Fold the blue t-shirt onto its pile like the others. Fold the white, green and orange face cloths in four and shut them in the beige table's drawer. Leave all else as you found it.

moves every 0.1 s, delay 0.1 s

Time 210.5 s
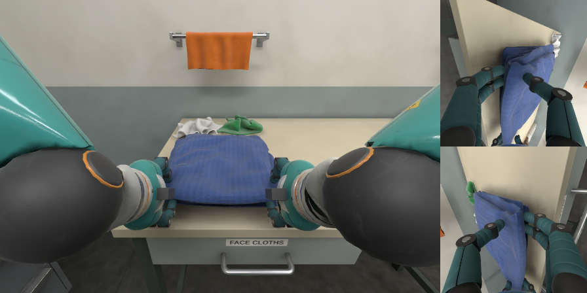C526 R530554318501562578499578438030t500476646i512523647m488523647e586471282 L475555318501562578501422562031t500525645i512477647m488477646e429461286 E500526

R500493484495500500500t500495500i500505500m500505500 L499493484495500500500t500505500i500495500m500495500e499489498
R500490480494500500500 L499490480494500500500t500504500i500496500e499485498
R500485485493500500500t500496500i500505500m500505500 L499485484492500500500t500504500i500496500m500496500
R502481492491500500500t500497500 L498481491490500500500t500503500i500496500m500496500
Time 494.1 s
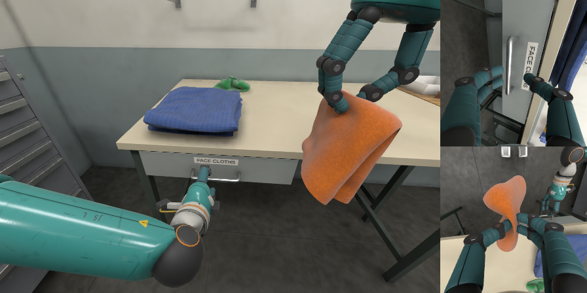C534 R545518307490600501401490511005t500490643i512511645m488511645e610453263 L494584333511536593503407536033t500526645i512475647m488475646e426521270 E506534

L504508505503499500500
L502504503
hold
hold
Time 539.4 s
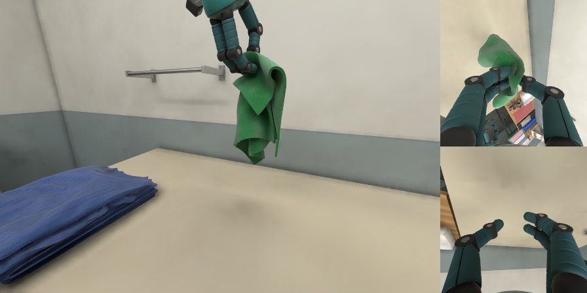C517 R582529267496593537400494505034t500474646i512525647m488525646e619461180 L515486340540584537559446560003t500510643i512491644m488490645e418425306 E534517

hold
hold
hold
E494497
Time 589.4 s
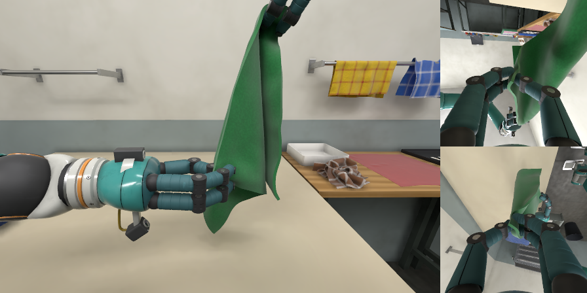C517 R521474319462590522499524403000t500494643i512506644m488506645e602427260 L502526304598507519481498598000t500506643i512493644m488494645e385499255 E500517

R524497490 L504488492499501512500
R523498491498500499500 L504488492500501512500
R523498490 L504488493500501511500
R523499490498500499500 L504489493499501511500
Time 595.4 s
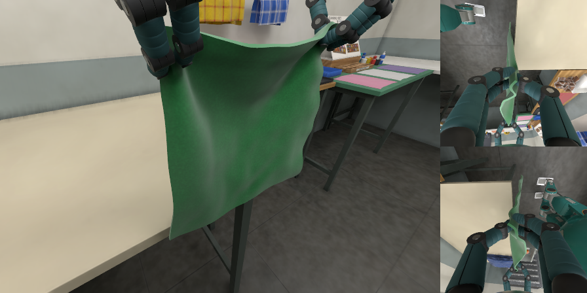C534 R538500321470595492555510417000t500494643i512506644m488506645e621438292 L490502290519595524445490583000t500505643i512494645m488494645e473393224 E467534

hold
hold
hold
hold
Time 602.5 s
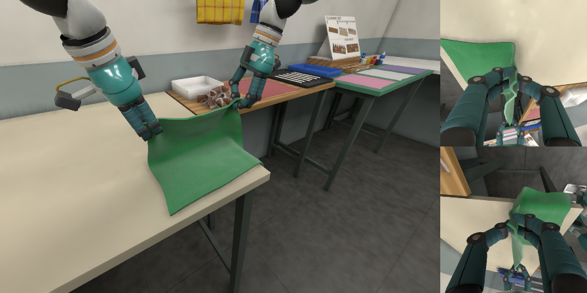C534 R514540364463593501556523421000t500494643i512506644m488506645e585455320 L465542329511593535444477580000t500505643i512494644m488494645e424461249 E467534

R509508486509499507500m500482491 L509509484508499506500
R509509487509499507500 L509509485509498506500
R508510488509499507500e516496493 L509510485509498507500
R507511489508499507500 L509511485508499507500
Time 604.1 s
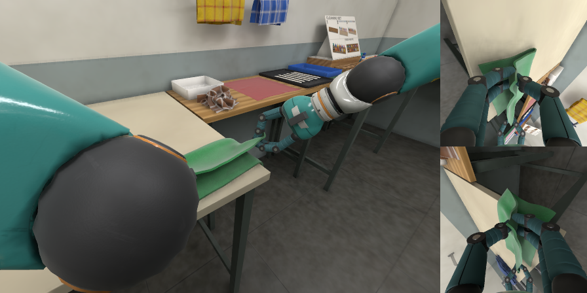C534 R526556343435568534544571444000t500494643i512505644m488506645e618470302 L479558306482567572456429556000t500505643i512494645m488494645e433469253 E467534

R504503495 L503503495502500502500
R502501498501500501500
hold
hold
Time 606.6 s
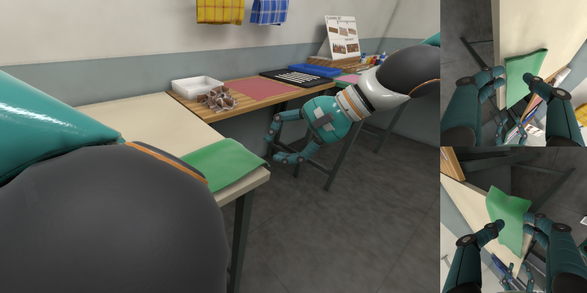C534 R534554334439574529548563439030t500476646i512523647m488523647e625465296 L485556295486574566452437561030t500524646i512477647m488477647e433468253 E467534

R509495490496500497500 L505495488496500497500
R508495492497500497500 L505494488497500498500e498493500
R505496495498500498500 L503496493498500499500
R502499498
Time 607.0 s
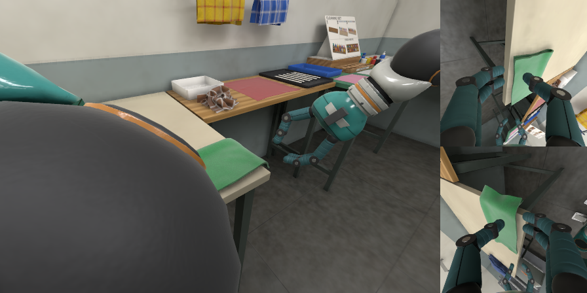C534 R538552330443578525551557436030t500476646i512523647m488523647e625459295 L487554289489578561449443564030t500524646i512477647m488477647e431467252 E467534

hold
hold
hold
hold
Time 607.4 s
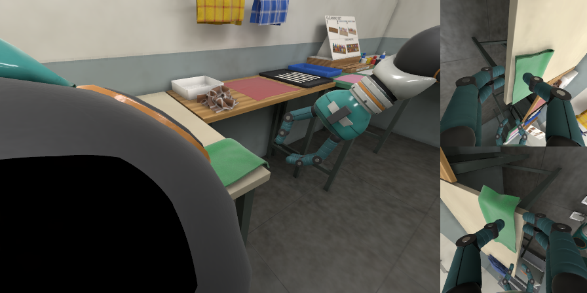C534 R538552329443579524551556435030t500476646i512523647m488523647e625458295 L487554289490579561449443565030t500524646i512477647m488477647e431466252 E467534

R503501501497500501500 L499498501500500499500
R505502502494500502500t500499500i500501500m500501500 L498496502499501498500
R505501503494501502500 L498496502499502498500
R505501503494501502500 L497496502
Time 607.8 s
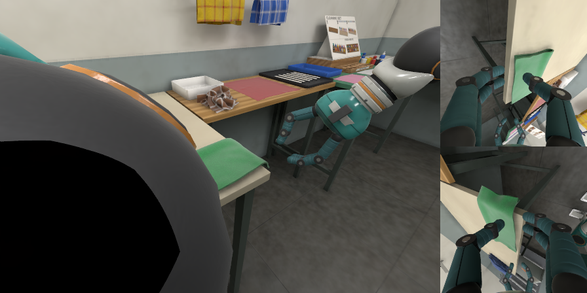C534 R539552330442579521550554433030t500476646i512523647m488523647e624456295 L487553289491579560449444566030t500524646i512477647m488477647e430465252 E467534

R506502503494501502500 L497496501500501499500
R506501504495502503500 L497496501499501498500
R506501504493502503500t500499500i500501500m500501500 L495496502499502498500
R507502505491502504500 L493494502499502498500
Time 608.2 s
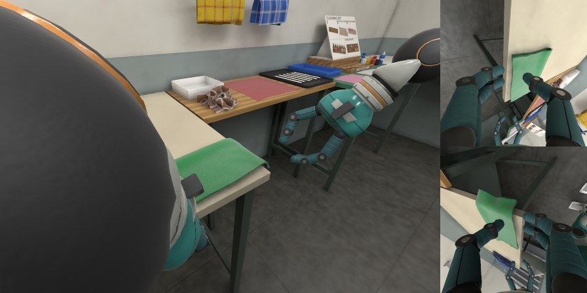C534 R542553331440578516546550427032t500475646i512524647m488524647e624455296 L486551290494580560449446567030t500524646i512477647m488477647e427463250 E467534

R507502505490502505500t500498500i500502500m500502500 L492493501499502497500
R508502505489502505500 L491492501499503497500
R508502506488503505500t500498500i500502500m500502500 L489492502498503497500e485486490
R508503506488503506500 L487492502498503496500e484485489
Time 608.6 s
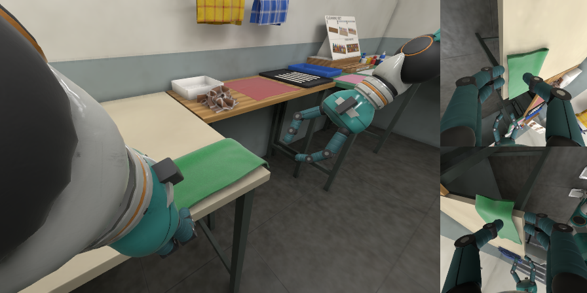C534 R546554334436576506541541419035t500474646i512525647m488525647e625459295 L482548291499581559449449570030t500524646i512477647m488477647e421460247 E467534

R508503506488503506500t500498500i500502500 L485492502499503496500
R507503505488503505500i500501500m500501500 L484492501499503497500
R506503504488503505500i500501500m500501500 L484491501499503497500
R505504503488504505500i500501500 L485492501498502497500
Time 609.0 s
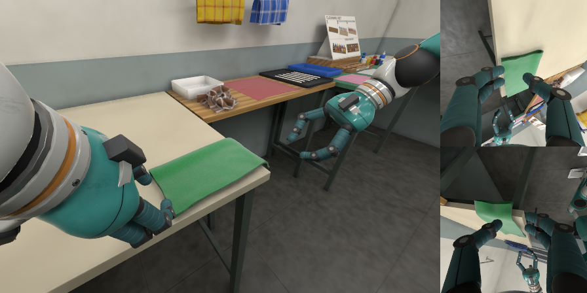C534 R549554336430571496534529410038t500472646i512527647m488527647e625464295 L476544291506582557450453573030t500524646i512477647m488477647e413454241 E467534

R504504503488504504500t500499500m500501500 L486493501498502497500
R502503503488505503500 L487494500
R501503502488506503500i500501500m500501500 L488496499499500499500e494490492
R501503502488507502500 L488496499499500499500
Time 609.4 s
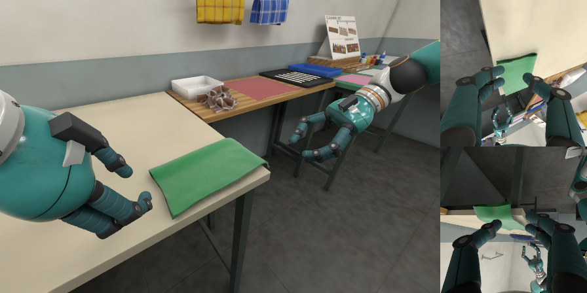C534 R550556337425565488526513404040t500471646i512528647m488528647e624469296 L470541291511583555451457575030t500524646i512477647m488477647e407450235 E467534

R502503503489507502500t500499500i500501500m500501500 L487496500
R501503503489507502500 L486496499499500500500
R500503502488507502500i500501500m500501500 L485495498499500499500
R500503503488507502500 L484495497499500499500
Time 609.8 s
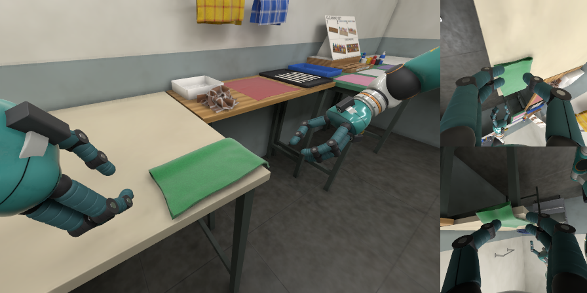C534 R551557338421559485516497401041t500470646i512529647m488528647e623473297 L464540291512584554450458576030t500524646i512477647m488477647e405446232 E467534

R500503503489507502500t500499500i500501500m500501500 L483496497e494489488
R500503504489507502500 L482496497499500500500
R499503504488507502500i500501500m500501500 L481496497499500499500
R499504504488507502500 L480497496498500499500
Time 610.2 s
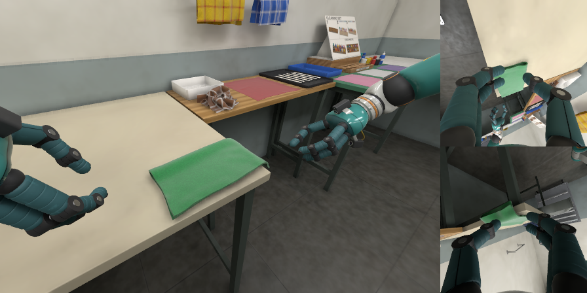C534 R551558339417554484506479402043t500469646i512529647m488529647e622478298 L457538290512584552450460577030t500524646i512477647m488477647e401442226 E467534

R499503504489507502500t500499500 L480495496
R499503504489507502500 L480495495e495488486
R499503503489506502500i500501500m500501500 L479496495499500499500e496487487
R499503503488506502500 L478496495e496488486
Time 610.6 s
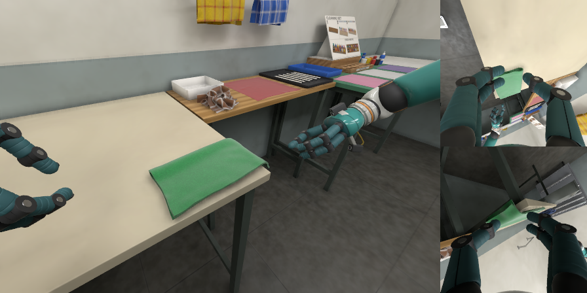C534 R550560341414548484496462407044t500469646i512530647m488530647e620482299 L448536287513585551450461577030t500524646i512477647m488477647e398437219 E467534

R499503504488507502500t500499500 L477496495499500499500e497488486
R498502504489507502500 L477495495
R499504503489507501500i500501500m500501500 L476496494499500500500e497491486
R498503503489507502500 L476497494499500500500e496493485
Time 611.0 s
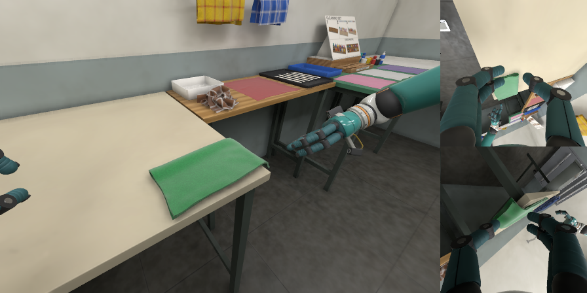C534 R550561343411543485489446416046t500468646i512531647m488530647e618485299 L438534285515585550449463578030t500524646i512477647m488477647e397432213 E467534

R498502503489507502500 L476497495499500499500e496494486
R499502503490506502500 L480496496e496496487
R499503502493504501500t500499500i500501500m500501500 L484497496499499500500e496500489
R499501502495503501500 L488497497e497500491
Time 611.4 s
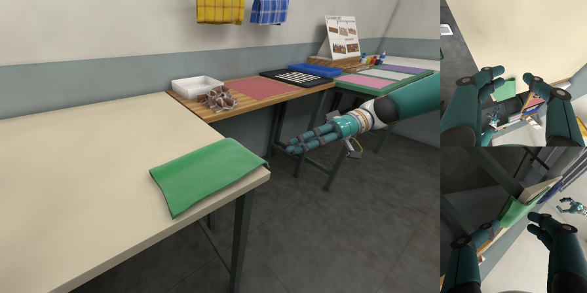C534 R549562344408538487482433428046t500468646i512531647m488531647e617488300 L428533283516586548449465579030t500524646i512477647m488477647e395430207 E467534

R500501501496502501500 L492500498e497501494
L496501499e498502497
hold
hold
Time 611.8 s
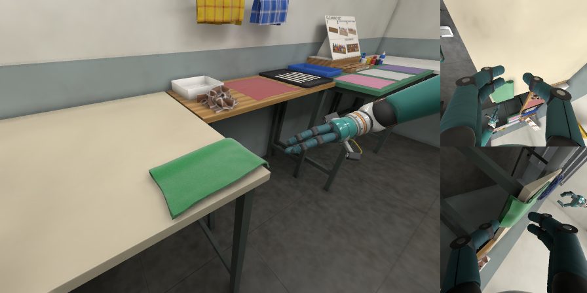C534 R549562345407536488481428433048t500467646i512532647m488532647e616490300 L424532281515586548448465578030t500524646i512477647m488477647e393430204 E467534

hold
hold
hold
R498501501497501501500
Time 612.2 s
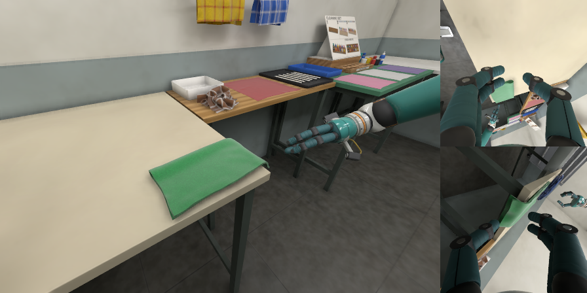C534 R549562345407536488481429433048t500467646i512532647m488532647e616490299 L424532282515586548448465578030t500524646i512477647m488477647e394430204 E467534

R495503502494502502500t500498500i500502500m500502500
R492506503491503504500
R490507504489504505500t500497500i500503500m500503500
R489508504487504505500
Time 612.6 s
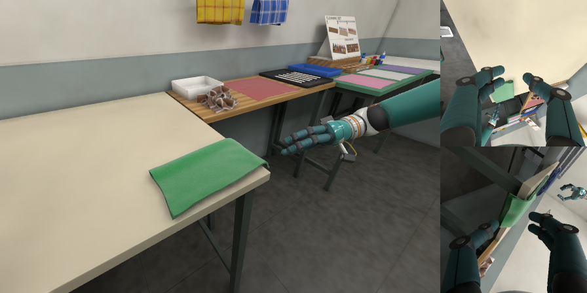C534 R546564346406530488482421441050t500466646i512533647m488533647e613494300 L424532282515586548448465578030t500524646i512477647m488477647e394430204 E467534

R490507505487504505500t500498500i500503500m500503500
R490507504488504505500i500502500
R490507504488504505500t500498500i500502500m500503500
R490506504487504505500t500498500
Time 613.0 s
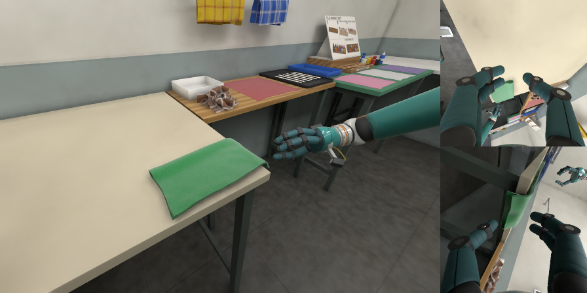C534 R542567348403521489486410459055t500464646i512536647m488536647e606502301 L424532282515586548448465578030t500524646i512477647m488477647e394430204 E467534

R490506503487504505500t500497500i500502500m500502500
R491506502487504506500i500502500
R491505502487504506500t500497500i500503500m500502500
R491504503488504505500
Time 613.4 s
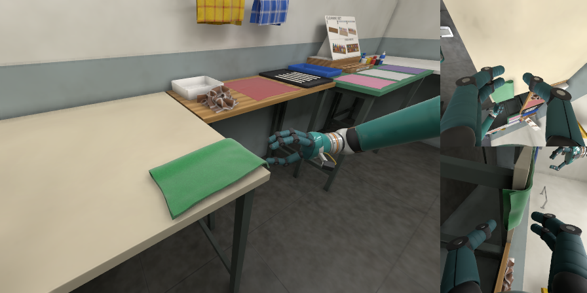C534 R537569349401510491492403478059t500461646i512537647m488538647e598510301 L424532282515586548448465578030t500524646i512477647m488477647e394430204 E467534

R491503502488504505500t500498500i500503500m500503500
R491502501488504505500i500502500
R489501501490503504500
R484501501494502502500
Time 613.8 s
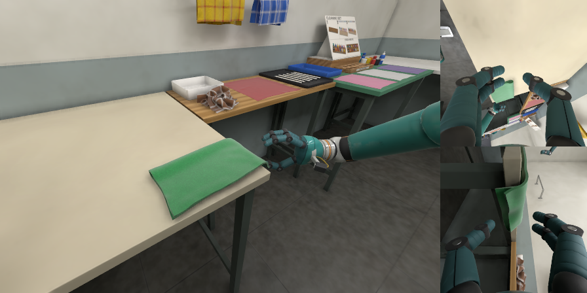C534 R533570350400501496499400497064t500459646i512540647m488540647e591516300 L424532282515586548448465578030t500524646i512477647m488477647e394430204 E467534

R480500501
R482500500
R486500499
R489501498
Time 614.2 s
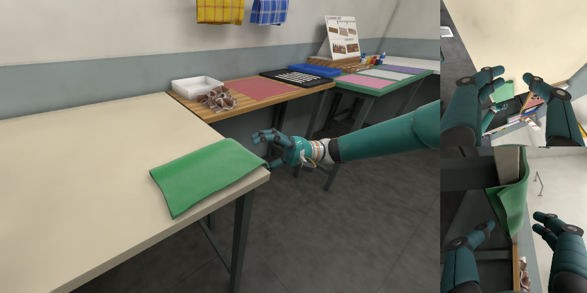C534 R526570350400500497500400500064t500459646i512540647m488540647e589517300 L424532282515586548448465578030t500524646i512477647m488477647e394430204 E467534

R493500499
R496500499
hold
hold
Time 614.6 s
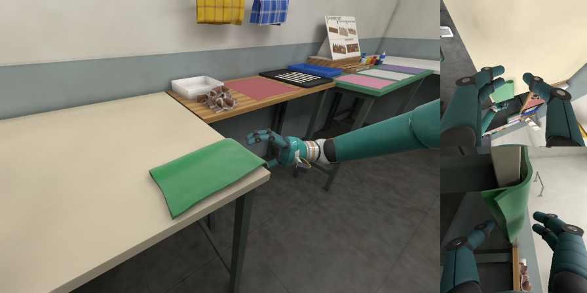C534 R523570350400500497500400500064t500459646i512540647m488540647e589517300 L424532282515586548448465578030t500524646i512477647m488477647e394430204 E467534

hold
R497500499i500499500m500499500
R493500498i500499500m500500499
R493499498t500505499i500496499m500496499
R496498498t500503500i500497500m500497500
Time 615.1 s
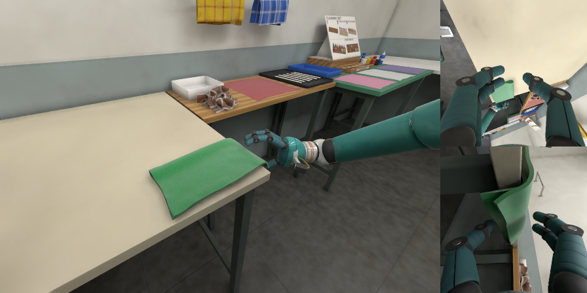C534 R521570349400500497500400500064t500459646i512540647m488540647e589516300 L424532282515586548448465578030t500524646i512477647m488477647e394430204 E467534

R498496499t500506500i500496500m500495500
R500495500t500514498i500489499m500489499
R501496500t500502500i500499500m500499500
R502496500t500509498i500492499m500492499
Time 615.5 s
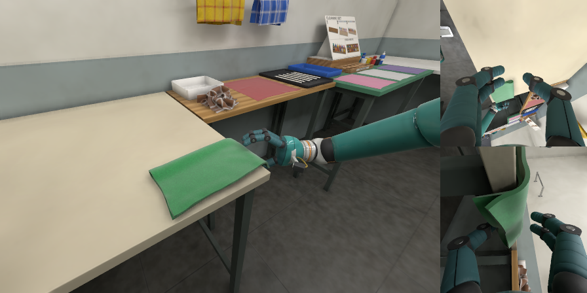C534 R520569349400500497500400500052t500466645i512535646m488534646e592515300 L424532282515586548448465578030t500524646i512477647m488477647e394430204 E467534

R504496501t500499501i500499501m500499501
R505497502t500506500i500495500m500495500
R505498501t500500501i500498501m500498501
R504499501t500505499i500496499m500496499
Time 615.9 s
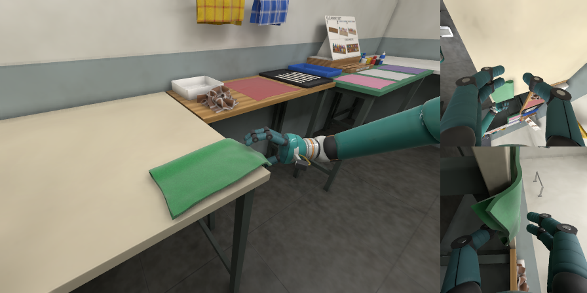C534 R522567349400500497500400500042t500471645i512530646m488530646e594514300 L424532282515586548448465578030t500524646i512477647m488477647e394430204 E467534

R503499501t500513497i500489498m500489498
R502498501t500503500i500495500m500495500
R502498501i500500501m500500501
R502499500t500504500i500496500m500496500
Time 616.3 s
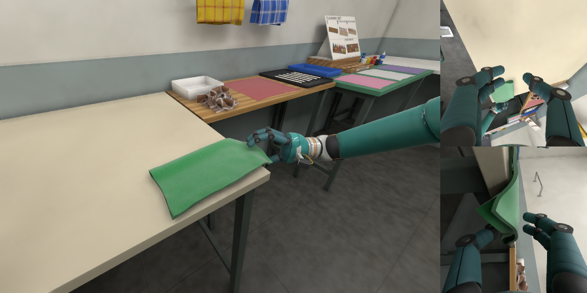C534 R523567349400500497500400500025t500480643i512522645m488522645e594513300 L424532282515586548448465578030t500524646i512477647m488477647e394430204 E467534

R501499500t500500501i500499500m500499500
R501499500t500507498i500493498m500493498
R500498500t500500501i500498500m500498500
R500498500t500503500i500497500m500498500
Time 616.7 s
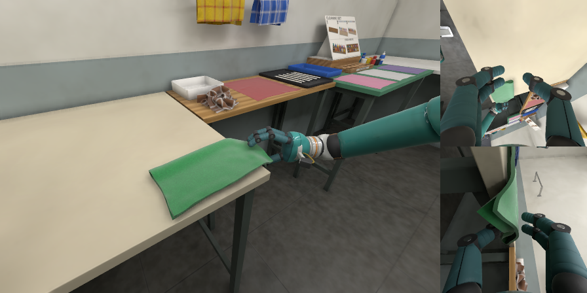C534 R524566350400500497500400500023t500480644i512521646m488520646e595513300 L424532282515586548448465578030t500524646i512477647m488477647e394430204 E467534

Rt500511496i500492498m500492498
R500499500t500503501i500497501m500497501
Rt500501501i500498501
R500499500t500499503i500499502m500498502
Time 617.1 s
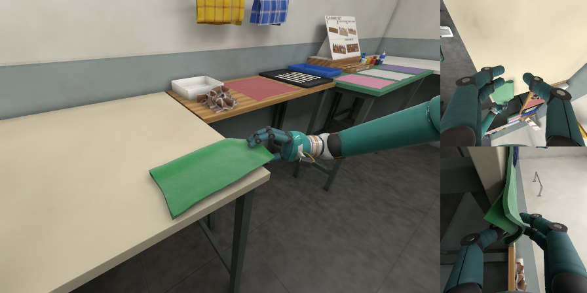C534 R524566350400500497500400500010t500487643i512514645m488516645e596512300 L424532282515586548448465578030t500524646i512477647m488477647e394430204 E467534

R500499499t500503501i500497501m500496501
Ri500495500m500495500e501496502
R500499500t500508497i500494498m500493497
Rt500518491i500486494m500484493
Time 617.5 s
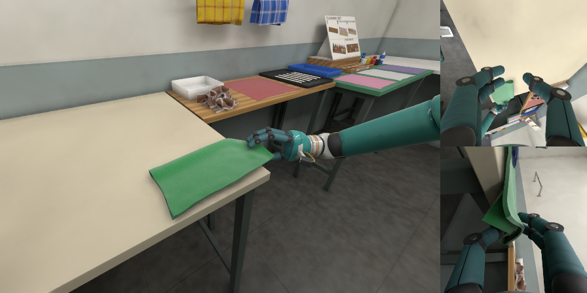C534 R524565349400500497500400500010t500486646i512513647m488515648e596512301 L424532282515586548448465578030t500524646i512477647m488477647e393430204 E467534

Rt500521489i500485493m500482492
Rt500519490i500486493
Rt500524486i500482491m500481491
Rm500480491
Rt500524485i500481491
hold
hold
Rm500480490
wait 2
R500498500502500498500
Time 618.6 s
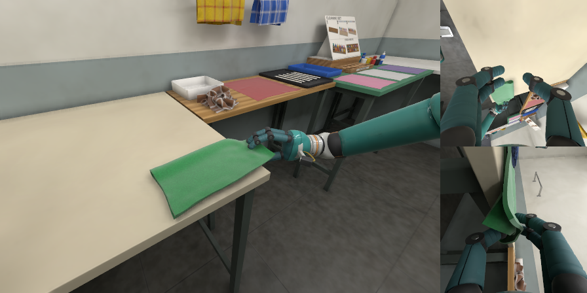C534 R523565349400500497500400500001t500491644i512508645m488510645e596511301 L424532282515586548448465578030t500524646i512477647m488477647e393430204 E467534

R500495500504500495500
R499493500506500492500
R499492499507500490500
R498491498508500489500
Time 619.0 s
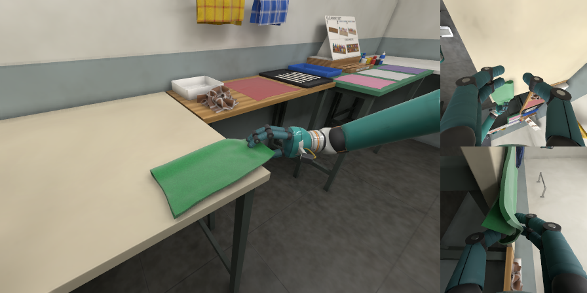C534 R523563349400507498493400495000t500491644i512508645m488510645e601506302 L424532282515586548448465578030t500524646i512477647m488477647e393430204 E467534

R497490497508500489500
R497490497508500489500
R497490497508500489500m500481491
R496490497508500489500
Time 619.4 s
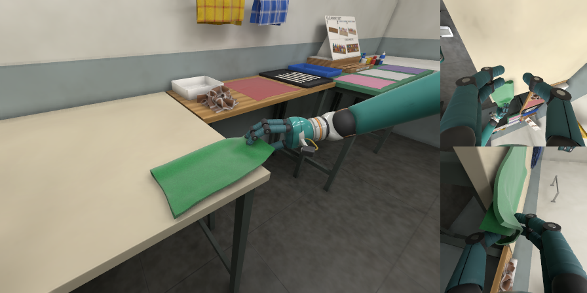C534 R522560348403524500476404483000t500491644i512508645m488509645e609495303 L424532282515586548448465578030t500524646i512477647m488477647e393430204 E467534

R495490497508500489500
R495490497508500488500
R494490496508499488500
R493489495508499489500
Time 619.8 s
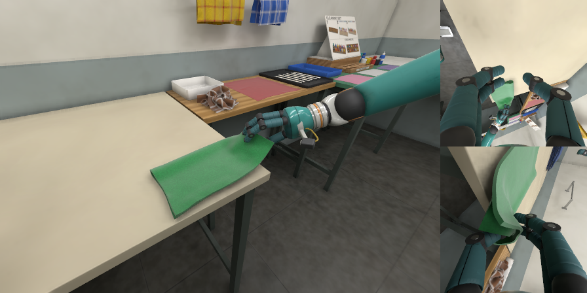C534 R520556347409540504460413472000t500491644i512508645m488509645e613484304 L424532282515586548448465578030t500524646i512477647m488477647e393430204 E467534

R492489493508500489500
R491489493508500489500
R490489492507500489500
R490490492507500488500
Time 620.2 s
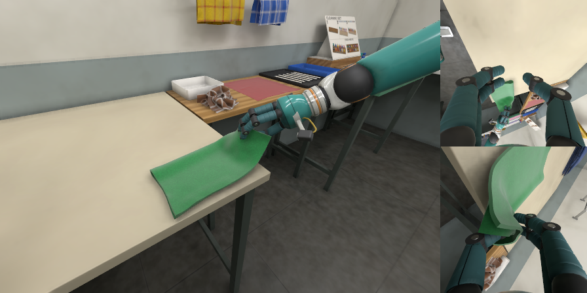C534 R517551345417554510447425461000t500491644i512507645m488509645e614473305 L424532282515586548448465578030t500524646i512477647m488477647e393430204 E467534

R490490492508499488500
R490491493508499490500
R491492493507500491500
R491493493506500490500
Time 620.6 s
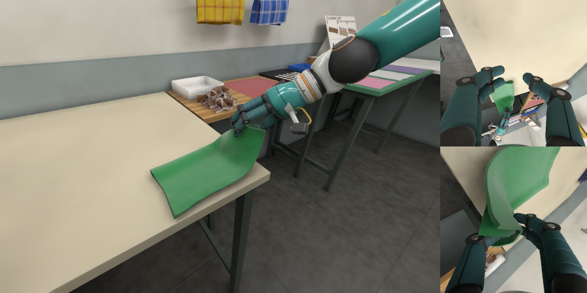C534 R513547341426566516436439453000t500491644i512507645m488509645e607459310 L424532282515586548448465578030t500524646i512477647m488477647e394430204 E467534

R491493493507500489500
R491493493508500488500
R491493493508500488500
R491493493508500488500e463474505
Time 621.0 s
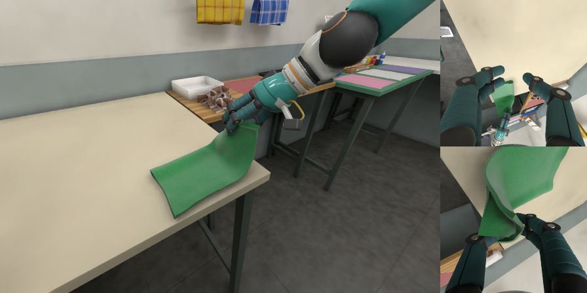C534 R509544338437574524427455448000t500491644i512507645m488509645e593444315 L424532282515586548448465578030t500524646i512477647m488477647e394430204 E467534

R491494493508500488500e466479504
R490495492508500489500e464482503
R490496492508500489500e464485502
R489495492508500489500e465488500
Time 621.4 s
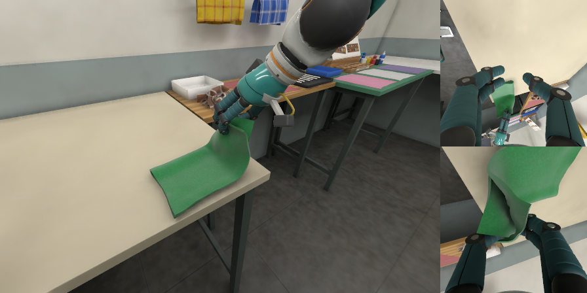C534 R505541335450580534421475444000t500491644i512507645m488509645e578434317 L424532281515587548448466578030t500524646i512477647m488477647e393430204 E467534

R489498491508500488500e465493500
R489498491508500489500e465496500
R489501491508500489500e465500500
R488503491508500488500e464505501
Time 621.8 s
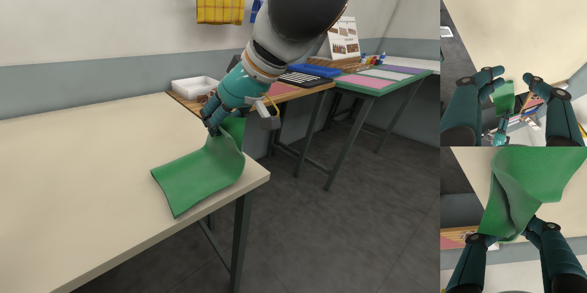C534 R501540332464583544419496442000t500491644i512507645m488508644e563430317 L424532282515586548448465578030t500524646i512477647m488477647e394430203 E467534

R487502490509500489500e465507499
R488507489508500489500e464513499
R487505491508500489500e465514498
R488508490508500489500e466518498
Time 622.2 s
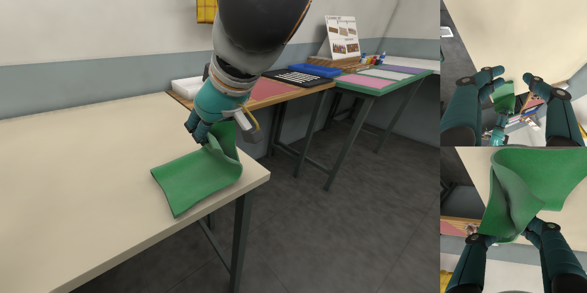C534 R496541328479581554420517442000t500491644i512507645m488508644e548434317 L424532282515586548448465578030t500524646i512477647m488477647e394430203 E467534

R488507490508500489500e465517495
R487506491508500489500
R487509490508500489500
R485511489508500489500
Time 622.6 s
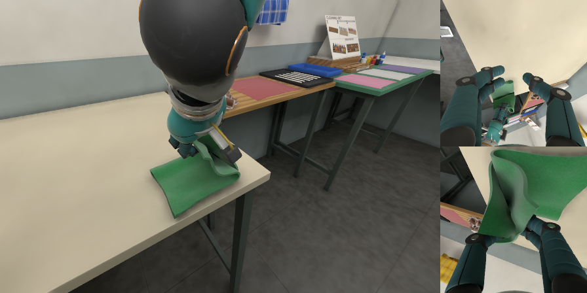C534 R491544324492577564425537446000t500491644i512507644m488508644e532440314 L424532282515586548448465578030t500524646i512477647m488477647e393430203 E467534

R484513488508500489500
R484513488508500489500
R486512489508500490500
R488511490507500492500
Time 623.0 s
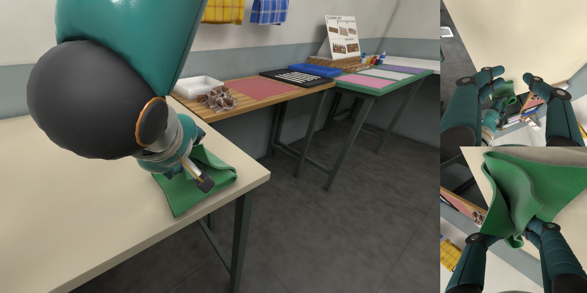C534 R485549319505569572433556451000t500491644i512507644m488508644e514449306 L424532282515586548448465578030t500524646i512477647m488477647e393430204 E467534

R489509492504500494500
R491508493502500497500
R494506495502500498500
R497504497501500498500
